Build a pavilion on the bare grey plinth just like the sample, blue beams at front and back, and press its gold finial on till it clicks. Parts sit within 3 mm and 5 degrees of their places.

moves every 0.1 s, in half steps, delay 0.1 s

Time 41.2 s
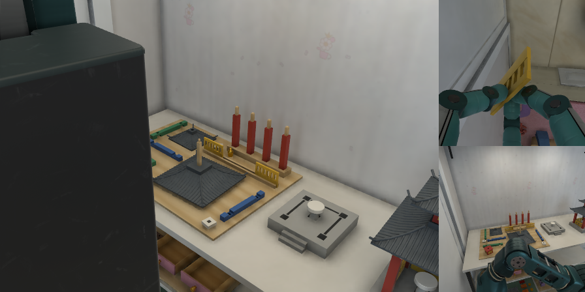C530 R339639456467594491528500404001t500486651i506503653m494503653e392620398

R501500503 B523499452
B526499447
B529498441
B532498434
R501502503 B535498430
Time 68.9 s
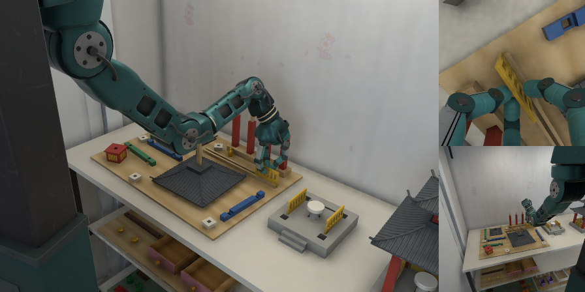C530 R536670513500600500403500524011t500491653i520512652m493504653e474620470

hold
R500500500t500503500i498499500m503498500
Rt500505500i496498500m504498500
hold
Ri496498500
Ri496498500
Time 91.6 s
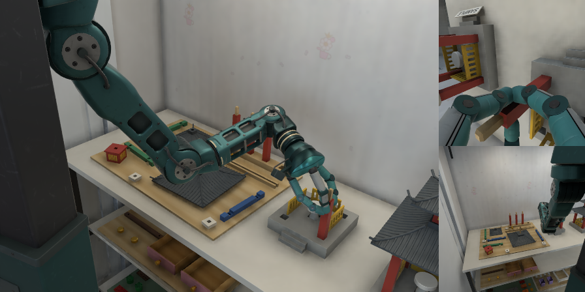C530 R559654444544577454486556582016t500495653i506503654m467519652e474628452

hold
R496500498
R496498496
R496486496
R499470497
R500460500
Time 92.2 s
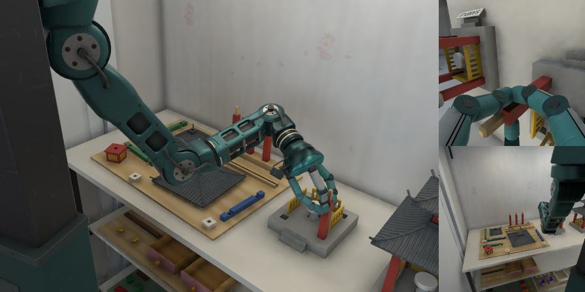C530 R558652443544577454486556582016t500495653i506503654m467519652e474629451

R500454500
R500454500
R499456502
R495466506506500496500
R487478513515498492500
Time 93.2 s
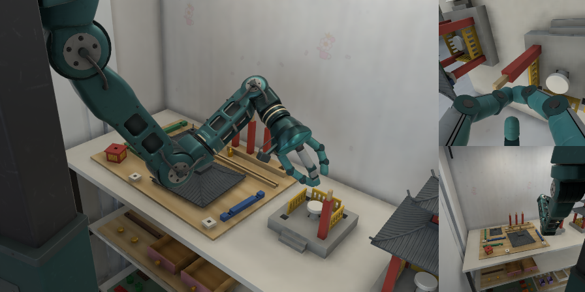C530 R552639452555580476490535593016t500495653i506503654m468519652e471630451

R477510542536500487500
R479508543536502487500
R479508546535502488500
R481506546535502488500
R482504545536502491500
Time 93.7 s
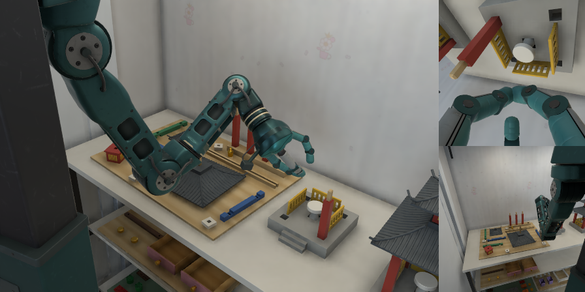C530 R547642464565576501494504600016t500495653i506503654m468519652e463634449

R484502546536502491500
R484500546536504491500
R484498546537506494500
R484498546537504494500
R486496547537504494500
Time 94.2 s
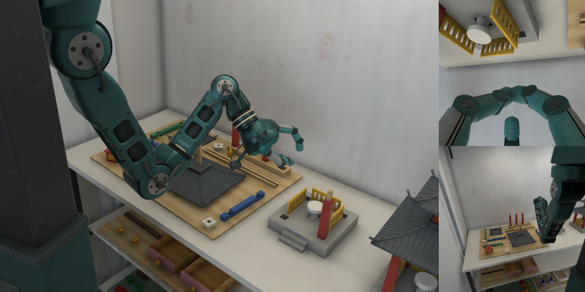C530 R542641479572565525497467594016t500495653i506503654m468519652e458636447

R485496544538506496500
R485496544537506498500
R485496544536506500500
R485494544537506503500
R483494543536506504500
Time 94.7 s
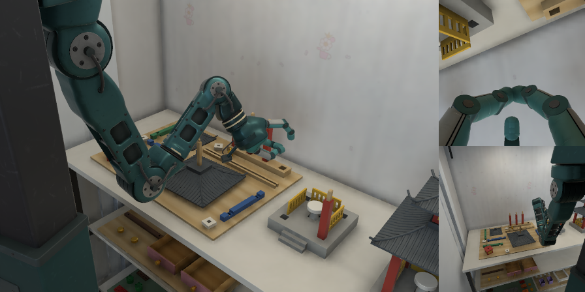C530 R538640491575552540502437578016t500495653i506503654m468519652e455637447

R481494542535506506500
R481494542537506507500
R481492542536506509500
R481492542534506513500
R482492540533508514500
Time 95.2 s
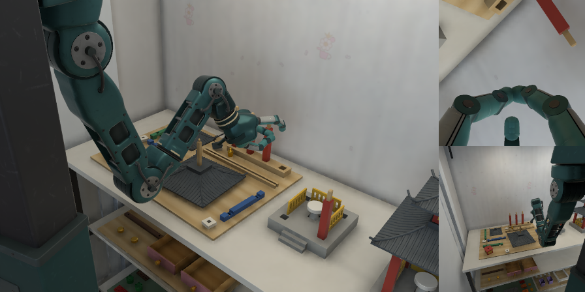C530 R533638503574543551512416553016t500495653i506503654m468519652e453638447

R483494538531508518500
R485494539530508520500
R487494540530508521500
R488494541528508525500
R488494541525508526500
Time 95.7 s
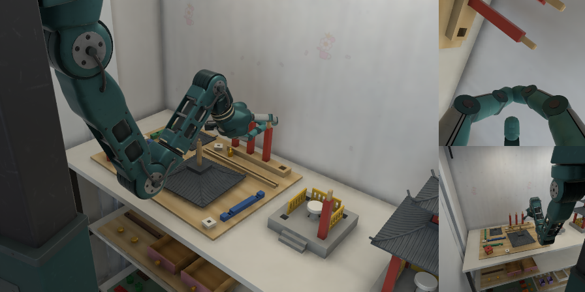C530 R529636513572541556530409528016t500495653i506503654m468519652e455637449

R491496540522508527500
R495496542521508530500
R499496542518508531500
R502500541515506532500
R504506536513506531500
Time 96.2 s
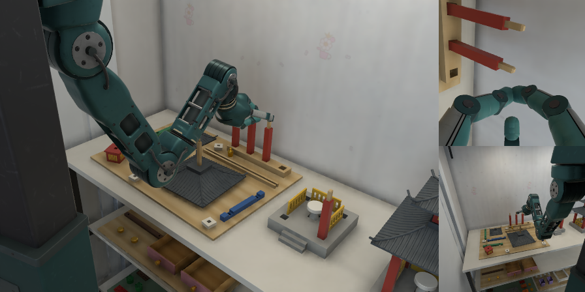C530 R527635525564549559556418508016t500495653i506503654m468519652e461633455

R504510531509506527500
R504520520505504516500
R502526510503502508500
R501520503
R500506500
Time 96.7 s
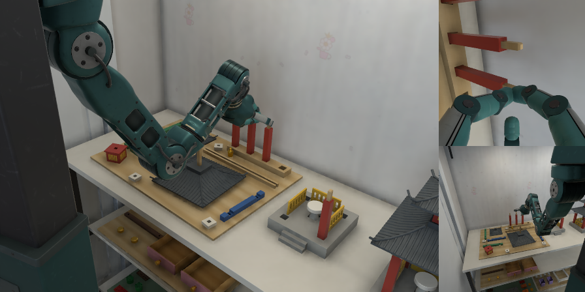C530 R528640531558556559570428500016t500495653i506503654m468519652e466630458

hold
hold
R512510513
R523520525
R527522531
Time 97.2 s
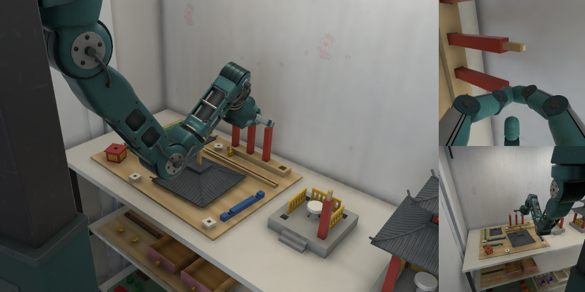C530 R530643533557556560570428500016t500495653i506503654m468519652e467629459

R525524530500498500500
R517528520
R505532507
R500534500
R498534499
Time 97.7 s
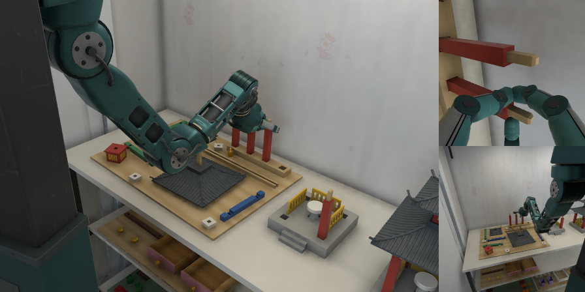C530 R534651538557556560570428501016t500495653i506503654m468519652e468628461

R502526496
R504512496
R504502496
hold
hold
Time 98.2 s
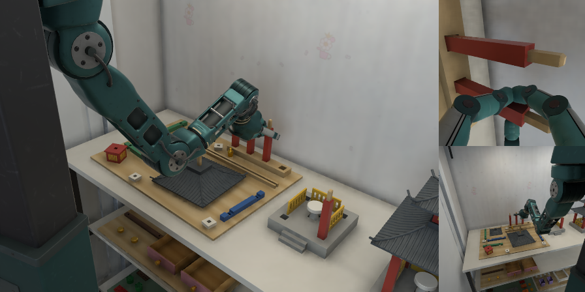C530 R534654537557556560570428501016t500495653i506503654m468519652e468629460

hold
Rt500500499i499499499m504498501
hold
Rt500500499i499500499m504498500
Rm505497500
Rm505497500
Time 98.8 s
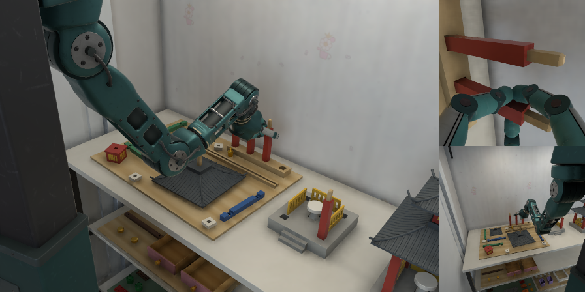C530 R534654537557556560570428501016t500493653i507504654m471517653e468629460

Rm505497500
Rm505497500
Rt500503498i494497496m505497498
Rt500510494i485492490m513492494
Rt500516490i478487484m521488489
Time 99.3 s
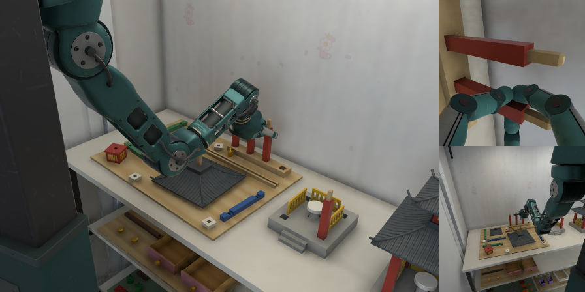C530 R534654537557556560570428501011t500493652i506504653m476514652e468629460

R500498500t500518489i476486482m523487488
R500486500
R500472500
R500462500
R501456498500502500500
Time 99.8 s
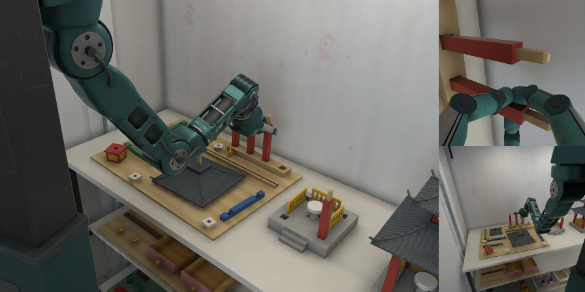C530 R534649537557556560570428501009t500494652i506503652m477513652e469628460

R510450485500512500500
R522446469500522500500
R534452454500530500500
R538462447500536500500
R539470444500538500500
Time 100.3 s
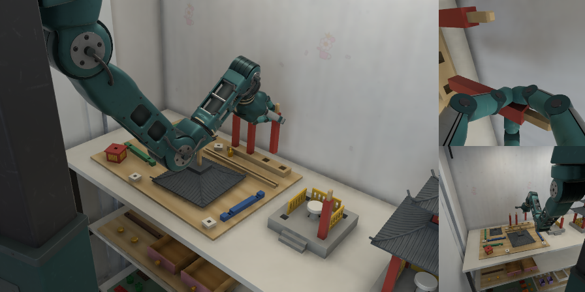C530 R540637529567556549569428488009t500494652i506503652m477513652e471626461

R541474445501538498500
R540474446500538500500
R540474446500540500500
R540474446500540500500
R540474446500538500500
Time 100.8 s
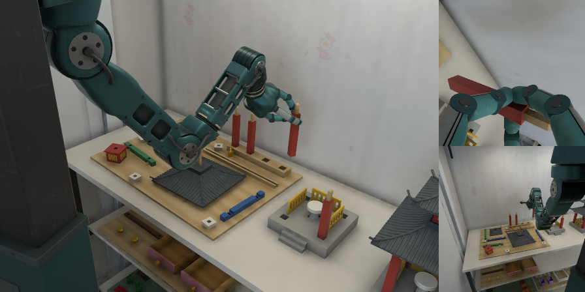C530 R552629512580556519559429462009t500494652i506503652m477513652e475624461

R541474445500538500500
R541476445500538500500
R540476446500538500500
R540478446500538500500
R540478446500538500500
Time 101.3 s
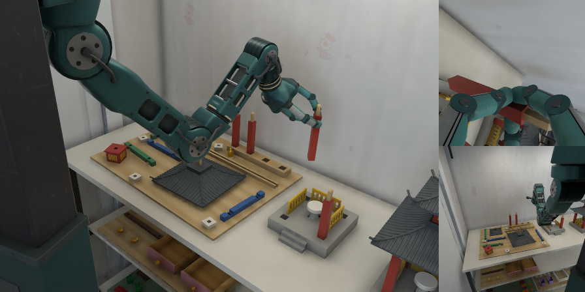C530 R564623496582556490542429444009t500494652i506503652m477513652e482619462

R541482445500538500500
R543488445500538500500
R542492447498538499500
R543498445498538499500
R543508445500538500500
